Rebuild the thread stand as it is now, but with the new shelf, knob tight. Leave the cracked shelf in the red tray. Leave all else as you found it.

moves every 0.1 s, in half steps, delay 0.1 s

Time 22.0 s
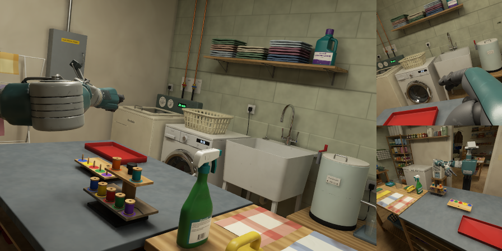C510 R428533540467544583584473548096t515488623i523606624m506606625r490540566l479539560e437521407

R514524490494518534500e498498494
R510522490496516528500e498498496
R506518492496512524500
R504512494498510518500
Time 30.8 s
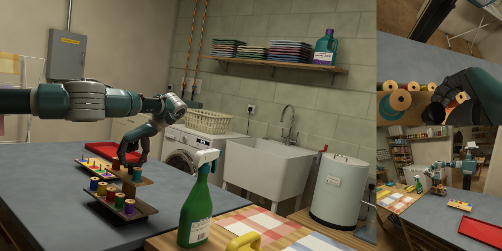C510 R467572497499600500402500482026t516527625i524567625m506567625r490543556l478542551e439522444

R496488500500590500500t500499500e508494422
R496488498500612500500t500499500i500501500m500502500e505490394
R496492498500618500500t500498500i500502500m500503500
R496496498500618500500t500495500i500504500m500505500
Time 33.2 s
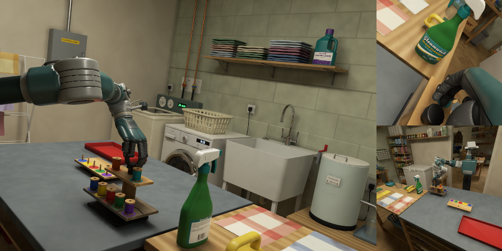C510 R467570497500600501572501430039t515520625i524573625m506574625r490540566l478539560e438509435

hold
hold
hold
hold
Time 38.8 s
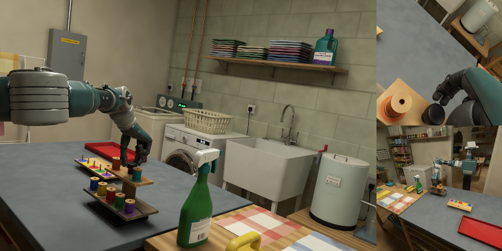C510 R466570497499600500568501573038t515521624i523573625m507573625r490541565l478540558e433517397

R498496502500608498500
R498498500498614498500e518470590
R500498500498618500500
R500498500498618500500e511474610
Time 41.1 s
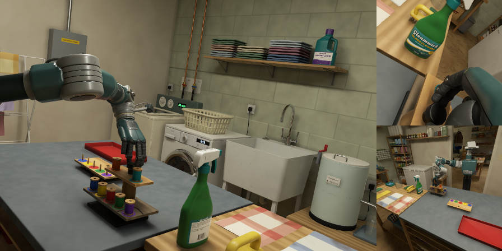C510 R467572498500600500560500420030t516525625i524570625m507570626r490541566l479540559e437508435

R496498498500384500500r500500497
R496498498500384500500t499512497i499496499m500494498r500500497l501501498e493524390
R498500500502384500500t498512497l501501498
R498498500502384500500i500496499r500500497l501501498
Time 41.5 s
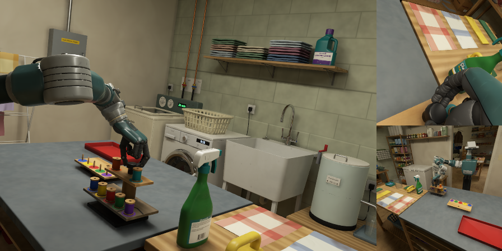C510 R467571498499600499599500488026t517527624i523568625m506568625r490540563l479540556e437510415

R498498500502390500500l500500498e484536420
R498500500502398500500r500501497l500500498
R500498500502406500500
R500498500502410500500r500501498l500501498
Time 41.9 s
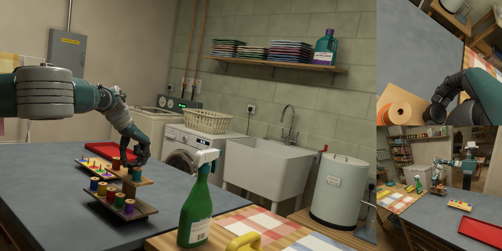C510 R466571497500600499574501568026t517527624i524567625m506568625r490541559l479541553e434516399

R500498500502414500500
R502498500502414500500r500501498
R502498500502412500500e514536522
R502498500502408500500e520542540
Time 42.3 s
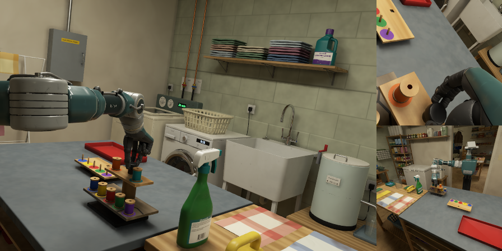C510 R466571497500600499529501596026t517527624i524567625m506568625r490541557l478542552e434520397

R502498500500400502500
R500498502500392502500
R500498502500386502500t496511497r499501500
R500498502500384500500
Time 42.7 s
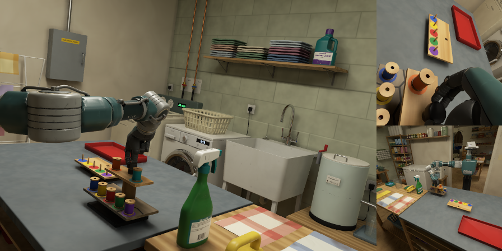C510 R467571497500600499463501593026t518527624i524568625m506568625r490542556l478542551e438526408

R500498502500382500500e513492628
R498498502500388502500
R498496502498408502500
R498498502498428500500e492494578
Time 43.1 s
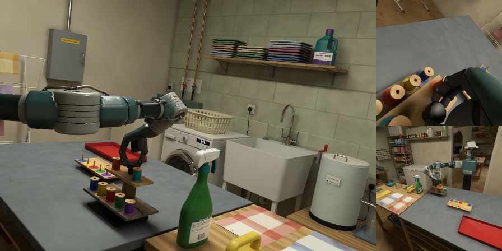C510 R467571497500600501405500530026t518528624i524569625m506569625r490543556l478542551e441526430

R496498502498436500500t495510497i499495499m500492498e488476568
R496498502498448500500e486466556
R496498502498472500500
hold
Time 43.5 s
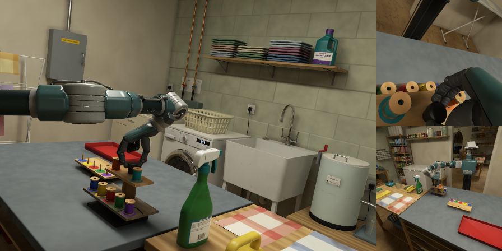C510 R467572497500600500401500485026t516528624i524568625m506569625r490543556l478542551e439522443

hold
R496498502
Rt498508498i499496499m500493498
R496496502500502500500t499503500i500499500m500497500
R496496502500510500500t500499500i500501500m500501500
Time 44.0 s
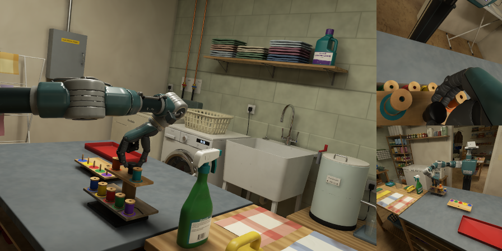C510 R467571497500600500402500481026t515528624i524568625m506570625r490543556l478542551e439521444

R496492502498546500500t500499500i500501500m500501500
R494488502498588500500t500498500i500502500m500502500e510498430
R494488498500612500500t500498500i500502500m500502500e507494392
R494492496500618500500t500497500i500502500m500502500e501496380
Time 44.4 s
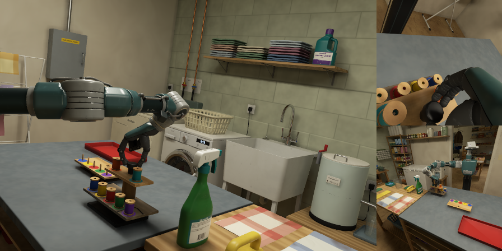C510 R467570498500600500402500520031t515526624i524571625m506571626r490543556l478542551e440521437

R494496498500618500500t500497500i500501500r500500501l500500501e491500378
R494498502502618500500t500497500r500499502
R496498502502616500500t500497500i500501500r500498506l501498505e477498392
R496498500502612500500r500499504l500499503
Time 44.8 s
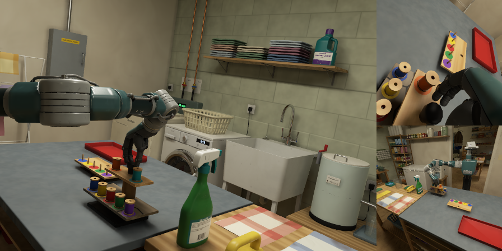C510 R467570497500600499439501579035t515523624i524572625m506573626r490542557l478542552e439520413

R494498502502604500500l501497504
R494500502502594500500r500500502l501498503e480488450
R496498502500588500500
R496498500500584500500r500500502
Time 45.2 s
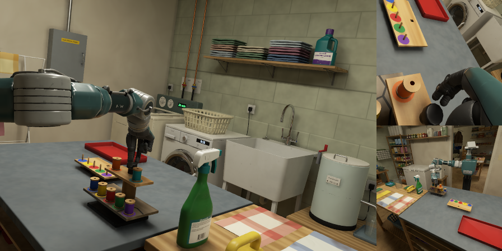C510 R467570497500600500514500599037t515521624i524573625m506573626r490541562l479538557e434518398

R496498500500584500500r500500502l500501501e498500496
R496500500500586500500r500500502e506514508
R498500500500594500500l500501501e514522524
R498498502500600500500r500499501
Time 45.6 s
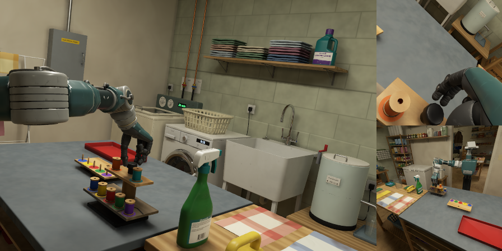C510 R467570497500600500567501574037t515521624i524573625m506573626r490541565l479539559e433517397

R498498502500608500500r500499501l500500501
R498498502498614498500
R498498500498616498500e517470602
R500498500498618500500e511468608
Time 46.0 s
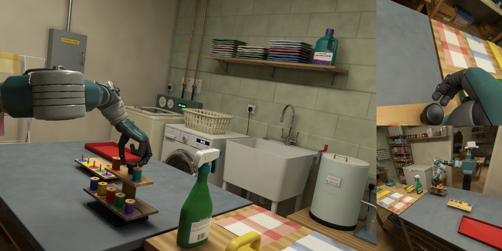C510 R467570498500600500600500508037t515521624i524573625m506573626r490540566l478539560e437516409

R500496500498618500500
R498500500498618500500e499478608
R496506500498618500500e491474604
R496508498498610500500e486478592
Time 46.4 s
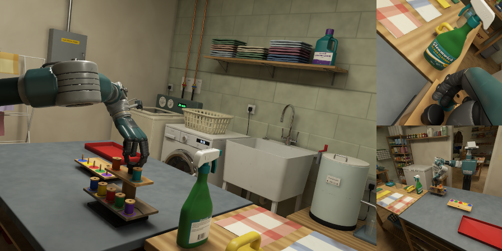C510 R467570498500600501575500434037t515521624i524573625m506573626r490540566l478539560e438511430

R496506498498572500500
R496502498500530500500
hold
hold
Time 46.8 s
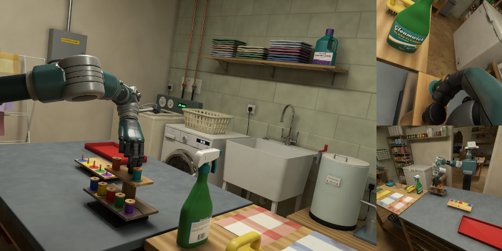C510 R467571498500600500541500409037t515521624i524573625m506573626r490540566l478539560e437508442

hold
R498498502500496500500t500505500i500495500m500494500
R498500502500486500500t500510500i500489500
R496500500500448500500m500494499
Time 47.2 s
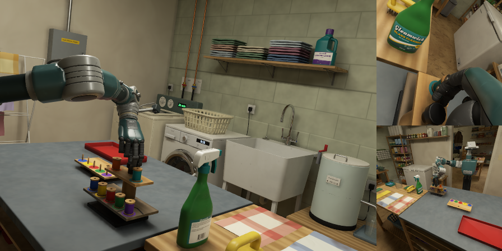C510 R467571498500600500542500409032t515523624i524571625m506570626r490540566l478539560e437508441

R496498500500410500500t500498500i499495500m500499499e504490438
R496498498500388500500t500502499i499499499m500497499
R496500500500384500500t500508498i499497499m500495499r500501498l501500498e500500404
R496500500500384500500t500515496i499495498m500494498r500500497
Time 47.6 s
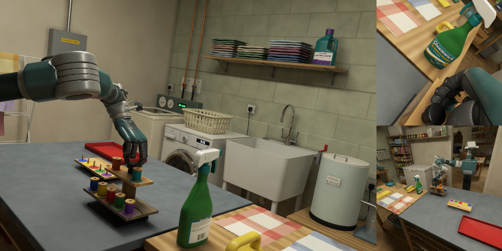C510 R467571497500600500587500450028t516524624i524567626m506568625r490540566l478539560e437507431

R496500500500384500500t499514497r500500497l501500497e493522392
R496500500502384500500i499493498m500494498r500500497
R496500500502384500500r500500497l501500497
R496500500502390500500r500500497e484538418
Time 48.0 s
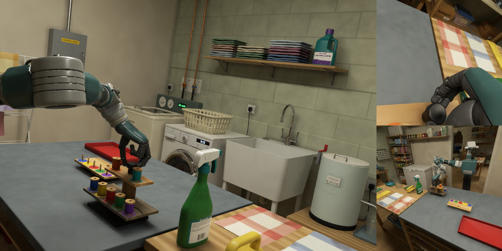C510 R467571498500600499596501528026t516526624i524567625m506567625r490540562l479539556e436510410

R496500500502398500500
R498500500502406500500t499512497r500501497l500500498
R498500500502410500500
R500498500500412500500
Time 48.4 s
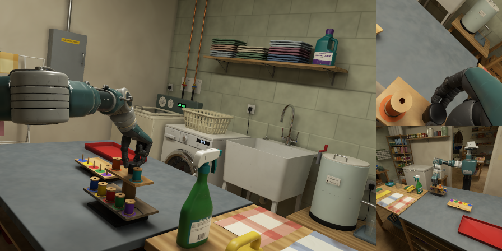C510 R467571497500600499562501579026t516526624i524566625m506567625r490540560l479539554e433517397

R500498500500412500500i499494499r500501498l500501498
R500500500502412500500e514528524
R500500500502408500500
R500500500500398500500t498513497r499501499l500501499
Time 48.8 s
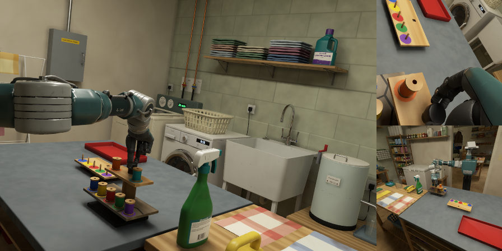C510 R467571497499600499506501600026t516526624i524566625m506567625r490541557l479540552e435521398

R500500500500390500500
R500500500500386500500e525506604
R500500502500384500500
R498498502500382498500
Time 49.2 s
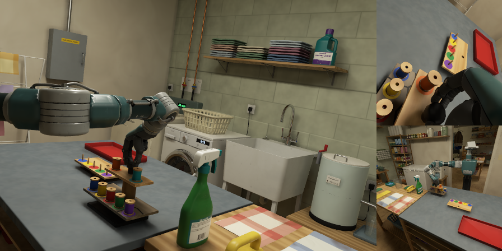C510 R467571497499600500430500572026t517526624i524567626m506567625r490542556l478541551e439524413

R498498502500388500500e503498624
R498498502498408500500t496512497r500501500l500501500
R498498502498426498500
R498498500498436498500e490488566
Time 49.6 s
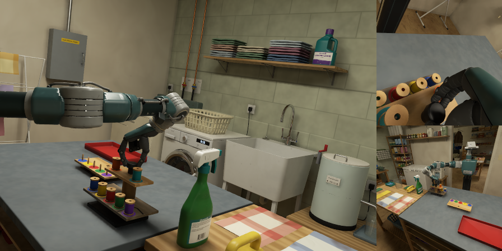C510 R467571497499600501400499510026t517527624i524567626m506568625r490543556l478541551e440524435

R498498500498448498500e488474552
R498498502496470498500
hold
hold
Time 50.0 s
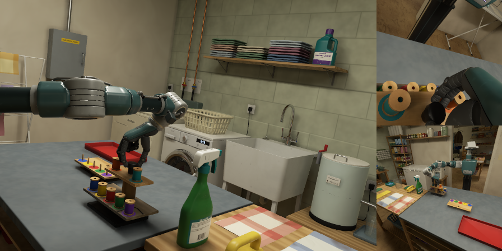C510 R467571497499600500402499481026t516527624i524567626m506568625r490543556l478542551e439520445

R496498500498504498500t497509498i500494499m500495499
R496496500498514498500t499503499i500498499m500498499
R496492502500550498500t500499500i500501500m500501500
R496488502500588498500t500499500m500501500e508492422
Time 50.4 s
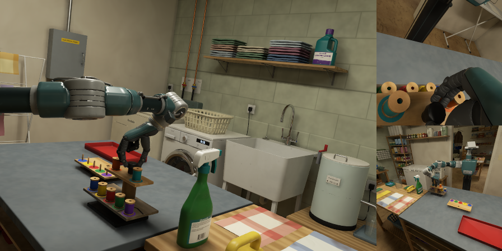C510 R467571497499600500401499484027t516526624i525567626m506569626r490543556l478542551e439521444

R496488498498612498500t500498500i499502500m500502500e505488394
R496492496498616500500t500498500i499502500m500503500e497490382
R496496496500618500500t500495500i500505500m500505500r500500501l500500501
R496498498500618500500t500496500m500503500r500498503l501498503
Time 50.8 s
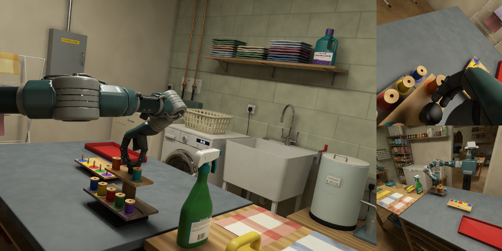C510 R467570498500600499413500550031t516524624i524570626m506570625r490543556l478542551e440519425

R494500500500616500500t499497500i500502500r500497504l501497504e477496394
R494500500500612500500r500498506l500499504
R494498502500602498500i500499499r500500504l500499503
R496498500500592498500r500500503
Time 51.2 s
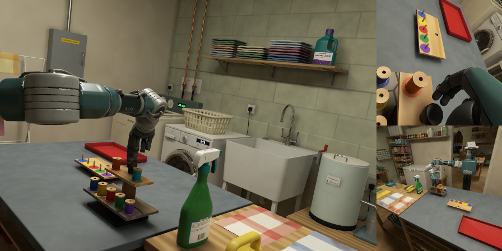C510 R467570497499600499475501597039t515520624i524574626m506573626r490540561l478539555e436518404

R496498502500586498500r500500502l501500502e484480468
R496498500500586500500r500500502l501500502
R494498500500584500500r500500502e496492494
R496500500500586500500r500500502l500500502
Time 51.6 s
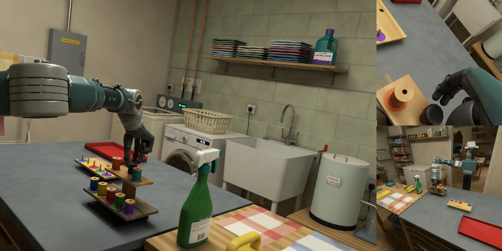C510 R467569497500600499537501593038t515520624i524573625m506573626r490540564l478539558e433514397

R498500500500592500500
R498498502500598498500
R498498502498604498500l501500500
R498498502498612500500e514462590
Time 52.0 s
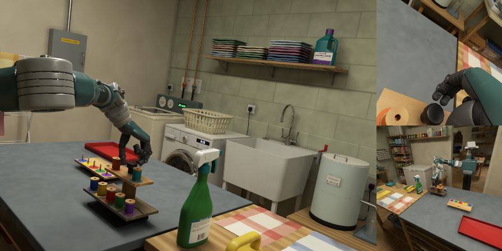C510 R467569497500600500589500546038t515520624i524573625m506573626r490540566l478539560e434512401

R500498500498616500500
R500498500498618500500e507468612
R498498498498618500500
R496498498498618500500e499490608
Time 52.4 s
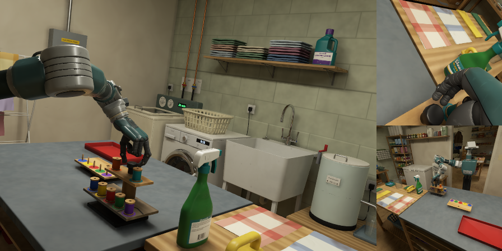C510 R467569498499600500598501479038t515520624i524573625m506573626r490540566l479539559e436505420

R496506498498618500500
R496510500498610500500
R496508500498572500500
R496502500498530500500
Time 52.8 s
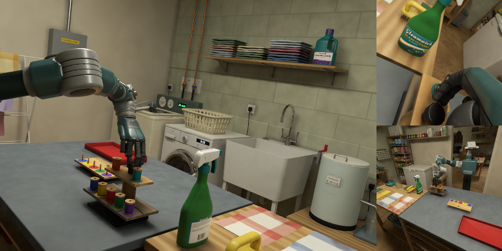C510 R467571498500600500546500411038t515520624i524573625m506573626r490540566l479539559e436505439

R496498498500506500500
hold
hold
hold
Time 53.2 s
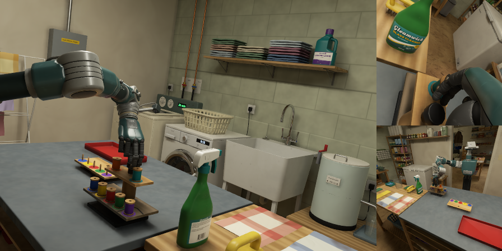C510 R467571497500600500541500409038t515520624i524573625m506573626r490540566l479539559e436506442

R498500502500496500500t500503500i500498500m500497500
R496500502500486500500t500508500i500493500m500491500
R496500500500450500500t500503500i500497501m500498500e500486468
R496498498502412500500t500505499i499498500m500498499r500500499l500500499
R496498498502388500500t500508498i499498499m500497498r500500497l500500497
